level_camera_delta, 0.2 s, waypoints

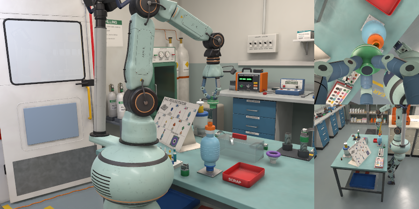R 253 197 1255, 0 100 1, -67 1 -74, 16, tips 0 -15 146, 14 8 146, -15 8 146. Base. Camera 1342, -1 18 98, 100 3 0

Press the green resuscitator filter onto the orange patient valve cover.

R486510482499501500485t500512494i485491491m515491491 B500500500
